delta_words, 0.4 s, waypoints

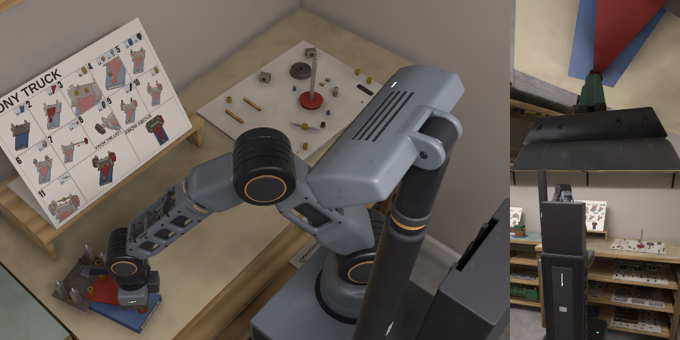R -240 1131 612, 0 100 0, -6 0 100, 0. Base. Camera 1186, 0 76 65, 100 0 0

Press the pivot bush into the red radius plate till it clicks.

R right 0 tipaway 0 open 26 B500500500
